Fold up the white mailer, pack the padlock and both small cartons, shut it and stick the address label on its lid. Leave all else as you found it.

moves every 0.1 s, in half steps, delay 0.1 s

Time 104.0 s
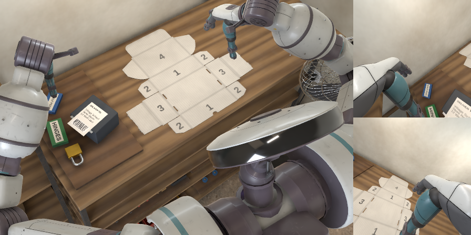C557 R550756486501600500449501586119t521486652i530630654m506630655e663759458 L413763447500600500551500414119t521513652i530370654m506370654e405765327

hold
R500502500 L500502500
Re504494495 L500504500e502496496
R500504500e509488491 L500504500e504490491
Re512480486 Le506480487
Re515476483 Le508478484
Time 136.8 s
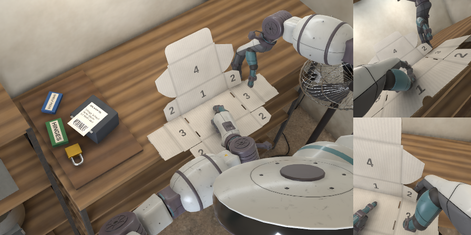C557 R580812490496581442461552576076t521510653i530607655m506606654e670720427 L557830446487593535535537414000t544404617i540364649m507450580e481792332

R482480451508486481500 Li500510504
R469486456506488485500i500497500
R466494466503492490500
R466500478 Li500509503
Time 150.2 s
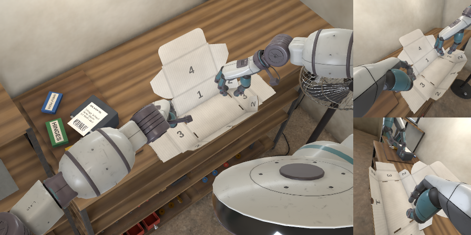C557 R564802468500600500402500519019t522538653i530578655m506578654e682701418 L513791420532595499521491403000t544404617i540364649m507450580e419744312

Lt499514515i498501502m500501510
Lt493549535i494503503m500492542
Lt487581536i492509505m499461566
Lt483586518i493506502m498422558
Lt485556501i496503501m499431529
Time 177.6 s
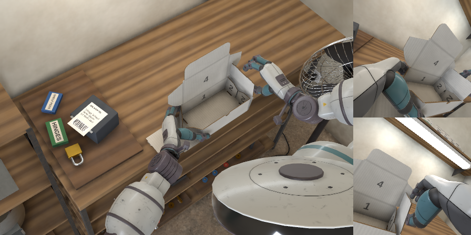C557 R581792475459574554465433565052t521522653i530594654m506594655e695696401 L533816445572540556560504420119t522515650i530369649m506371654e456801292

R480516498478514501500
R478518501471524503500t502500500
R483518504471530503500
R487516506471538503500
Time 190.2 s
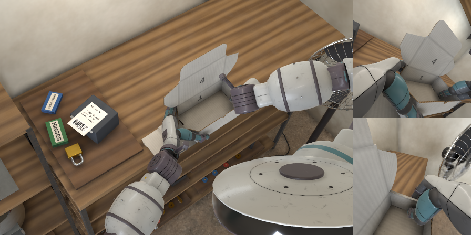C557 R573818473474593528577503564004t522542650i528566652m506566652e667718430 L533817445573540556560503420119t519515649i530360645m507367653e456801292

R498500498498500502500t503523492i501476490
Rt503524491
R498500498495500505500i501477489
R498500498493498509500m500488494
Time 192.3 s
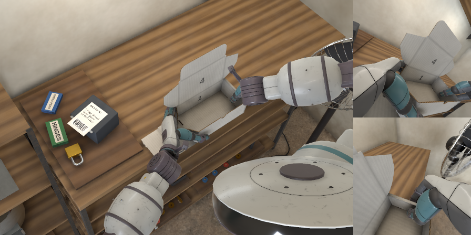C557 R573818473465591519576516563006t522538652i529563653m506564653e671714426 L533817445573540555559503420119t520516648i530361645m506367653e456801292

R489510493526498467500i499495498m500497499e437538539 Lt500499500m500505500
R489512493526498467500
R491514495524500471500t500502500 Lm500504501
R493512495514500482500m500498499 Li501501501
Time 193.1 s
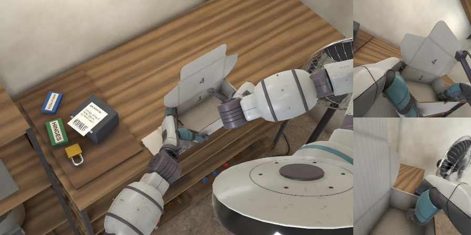C557 R572819472491591541575479562006t522538652i529565654m506564653e656724435 L533817445573540555559503420119t520516648i530360645m506367653e456801292

Rt501513496i500485493m501494497
Rt502525491i499477488m501490495
Rt502526491i499476488
Rt502529490i498474488m501488495
R496506500
R496510500i498473487
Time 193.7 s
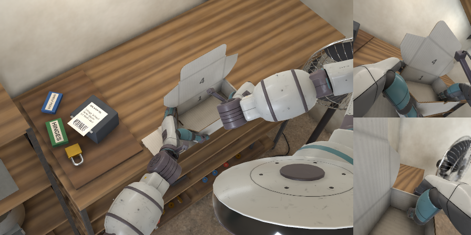C557 R573819472491590542576479562003t522540651i530564654m506562653e656725435 L533817445573540556560503420119t520516648i530360645m506367653e456801292

R496516500
R496520500
R496524500t503531487i498476488m501489494
R496526500
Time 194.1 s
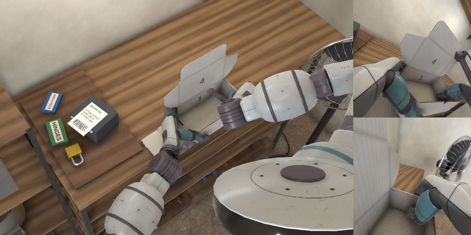C557 R573819472491590542576479562003t522540652i530563654m506562653e656725435 L533817445573540556560503420119t520516648i530360645m506367653e456801292

hold
hold
R498522502
R498518502 Lt499499500
R498510502
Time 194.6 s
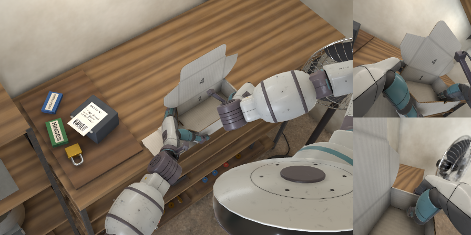C557 R572820472491590542576479562002t523541651i531565655m507563654e656725435 L533817444573540556560503420119t520516648i530360645m506367653e456801292

R498502502 Lt499498501i501503502m500505501
R498500502
R496500502
hold
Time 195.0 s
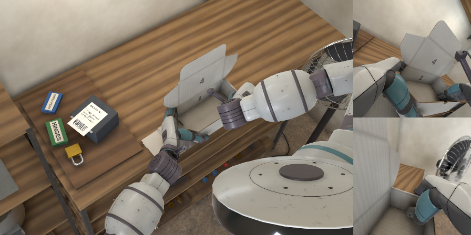C557 R572820472491590542575479562002t523541651i531564655m507563654e656725435 L533817445573540556560503420119t519517648i530359645m506367653e456801292

hold
Rt502526491i498479490m500490495
Rt501511497i499491496m500496498
Rt500499500i501500500m501500500
Ri501500500m501500500
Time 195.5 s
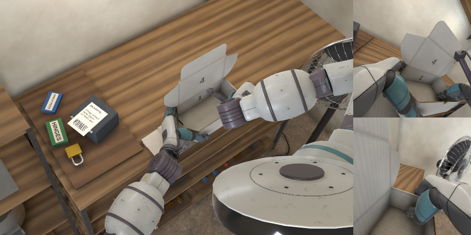C557 R572820473491590542575479562004t523541651i530566655m507564654e656725435 L533816445573540556560503420119t519517648i530359645m506367653e456801292

Rt500499500i500500499m500500499
Rt500499500i500500499m500500499
Rt500498499i500501499m500501499
Rt499494500i500505499m500507499
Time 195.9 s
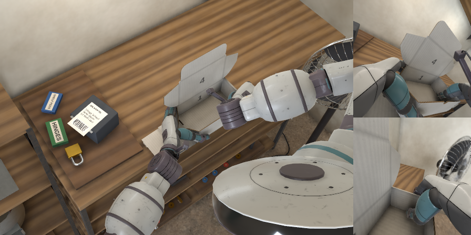C557 R572820472491591542575479562008t523539652i531568655m507566655e656725435 L533816445573540556560503420119t519517649i530359645m506367653e456801292

Rt499489501i500513499m499516500
Rt498486502i499518499m498519500
Rt498488502i499513500m499511501
Rt498492501i499504500m500503500
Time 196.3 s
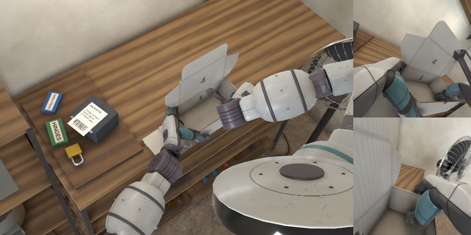C557 R572820472491590542575479562038t522526653i530584654m506584654e656725435 L533817445573540556560503420119t519517649i531359645m506367653e457801292

Ri500498501m500499500
hold
hold
Rt499497500
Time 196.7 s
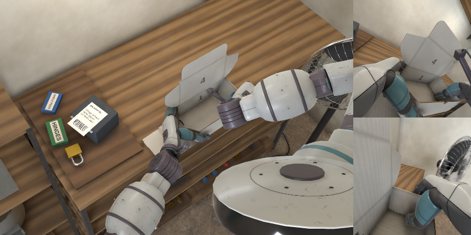C557 R572819472491591541575479562041t521523653i530584655m506585654e656725435 L533817445573540556560503420119t519517649i530359646m506367653e457801292

Rt499498501
Rt499499501
hold
Rt499500500
hold
Rt498500500
hold
Rt498501500
Li500504502m500505501
Rt499501499
hold
Rt499502499
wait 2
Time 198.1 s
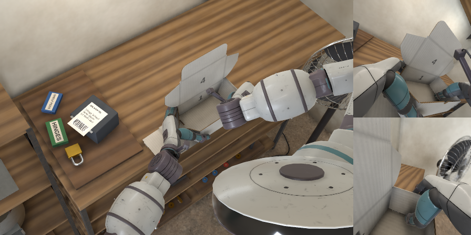C557 R572819472490591541575479562039t521525653i530584655m506585654e656725435 L533817445573540556560503420119t519517649i530360646m507367653e457801292

hold
Rt499502500
hold
hold
hold
Rt499502500
hold
hold
Rt499502500
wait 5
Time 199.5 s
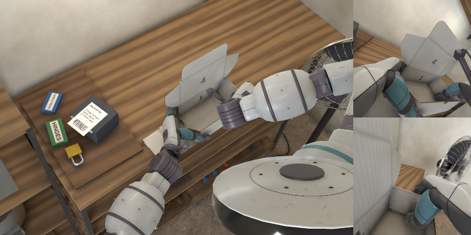C557 R572819472491591541575479562038t521526653i530584655m506585654e656725435 L533817445573540555560503420119t520517649i530360646m507368653e456801292

hold
hold
hold
hold
hold
Rt498501500
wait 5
R502502500500500500500
R502500500498500502500
R502498502496500503500t499500500
R502494502493500507500
R502492502493500511500
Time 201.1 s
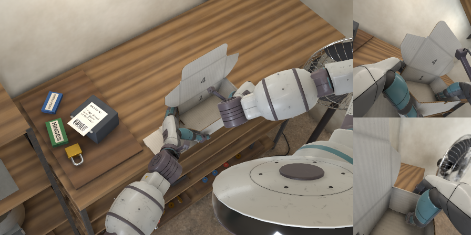C557 R572819472489591539576482563038t520526653i530584655m506584654e657724435 L533817445573540555559503420119t520517649i530360646m507368654e456801292

R504490502490500513500
R504488502488500513500
R504486502488500515500
R502490500491500511500
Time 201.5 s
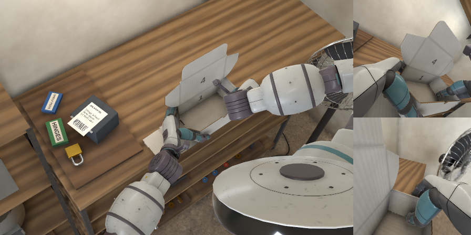C557 R572817472482592534577492563038t520526653i530584655m506584654e662721432 L533817445573540556560503420119t520517649i530360646m507368654e456801292

hold
Rt501500500
hold
Rt501501500i500498500m500499500
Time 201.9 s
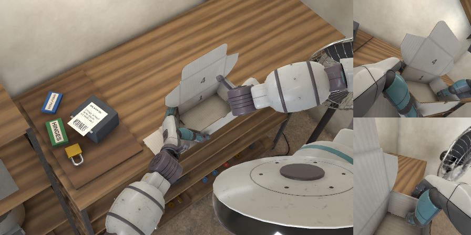C557 R572816472478593530577498564038t521526653i530584655m506584654e665718431 L533817445573540556560503420119t520517649i530360646m507368654e457801292

Rt500502500i500494500m500496500
Ri500494500m500495500
Ri500494500m500495500
Ri500494500m500495500
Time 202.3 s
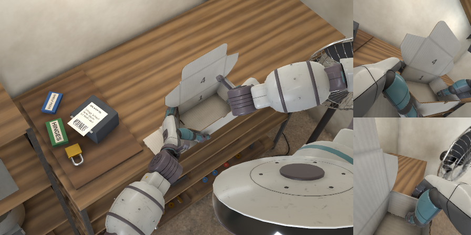C557 R572816472478593530577498564033t521526654i530579655m506580654e665718431 L533817445573540556560503420119t520517649i530360646m507368654e456801292

Ri500494500m500495500
Ri500494500m500495500
Ri500498500m500495500
Rm500495500
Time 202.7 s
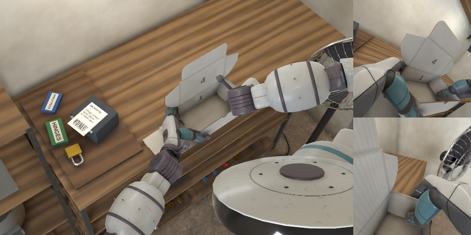C557 R572816472478593530577498564027t521526654i530573655m506575654e665718431 L533817445573540556560503420119t520517649i530360646m507368654e457801292

Rm500495500
Rt501515497i499490496m500497498
Rt503529493i499481493m500494496
Rt504539487i499474489m501489494
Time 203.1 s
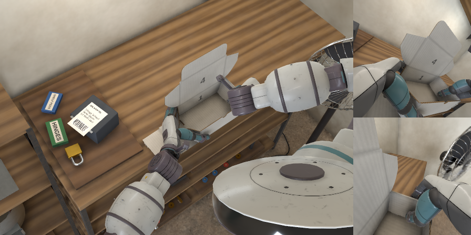C557 R572816472478593530577498564017t521533652i530570654m506571654e665718431 L533817445573540556560503420119t519517649i530360646m507368654e456801292

Rt503528490i499476489m501489495
Rt503524491i500474488m501488495
hold
Rt502525490
hold
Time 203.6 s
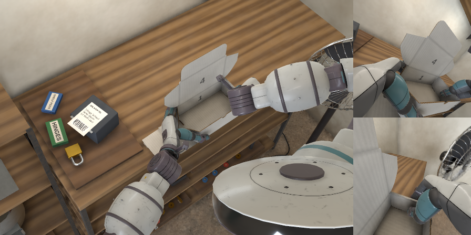C557 R573816473478593530577498563003t522543651i529566654m507566653e665718431 L533817445573540555559503420119t519517648i530360646m507368654e456801292

hold
hold
hold
hold
Lt501498501i500503501
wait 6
Rt501525490
R496502498
R496506498
R498512498
R498518498
R498522498
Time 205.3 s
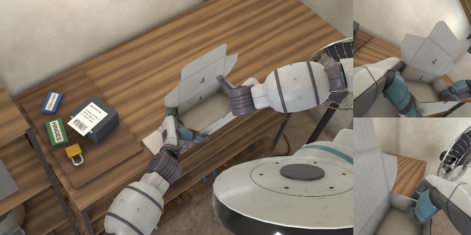C557 R573816473478593531577498563003t522543651i529566654m507566653e665719431 L533817445573540555559503420119t520517649i530360646m506367653e456800292

R498524498498498500500t503528489i500476489m500491496
hold
hold
R498522500
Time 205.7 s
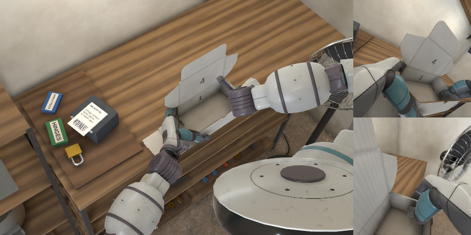C557 R572817473477592531577498564003t522543651i528566654m506566653e665719430 L533817445573540555559503420119t520517649i530360646m506367653e456801292

R498516500
R498508498
R498502498
R498502498
R498502498
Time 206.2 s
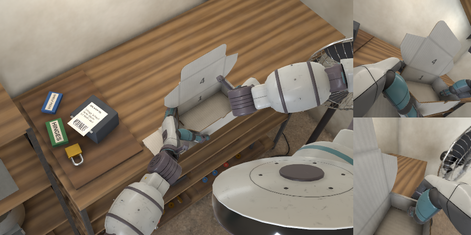C557 R572816473477593531577498564003t522543651i528566654m506567653e665719430 L533817445573540555560503420119t520517649i530360646m507367653e456801292

hold
hold
R500504498493500507500
R500506500488500513500
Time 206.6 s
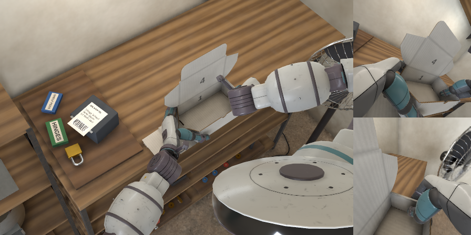C557 R572816473478593530577498564003t522543651i528566654m506567653e665719430 L533817445573540555559503419119t520517649i530360646m506367653e456800292

R500508500486500516500
R500510500486498516500
R500512498486498518500
R500514498484498518500
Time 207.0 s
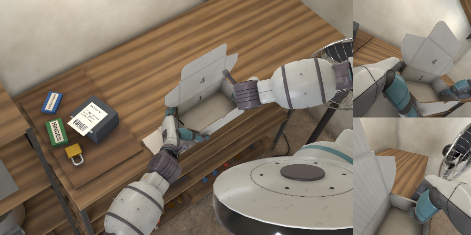C557 R573816473469592524577510563003t521543651i528566654m506567653e669715428 L533816445573540555559503419119t520517649i530360646m506367653e456800292

R500516498484500518500
R498518498484500516500t505529487i501478489
hold
R495516493493498505500
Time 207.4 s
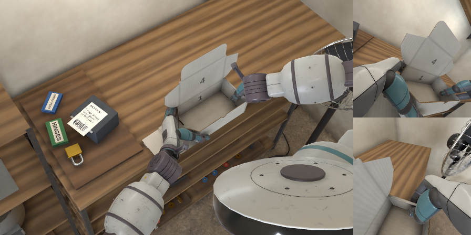C557 R573817473458590515575524562004t521541652i528564653m506567653e674712424 L533816445573540555559503420119t520517649i530360646m506367653e456800292

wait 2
Li501502501m500504501
Lt500499500i500501500m500501500
Lt500501500i500499500m500499500
Lt500501499i500499499
Lt500501499i500499499m500499499
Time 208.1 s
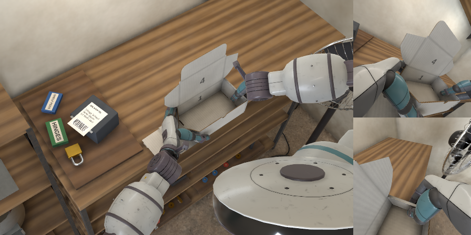C557 R573817473457589514574526562004t521540651i528563653m506566652e675712424 L533817445573540555559503420119t520518648i530359645m506366653e456800292

Lt500501499i500499499m500499499
Lt499503498i500497497m500497497
Lt500508495i500491493m500492494
Lt502514492i500487490m500487491
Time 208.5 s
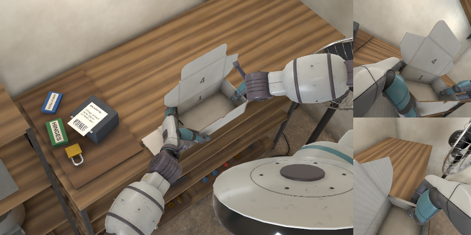C557 R573817473457589514574526562004t521540651i528563653m506566652e675712424 L533817445573540555559503420119t519521646i530356642m506364651e456801292

Lt501510495i500490493
Lt501506497i500496497
Lt500503499i500500501
Li500502502m499500499
Li500503503
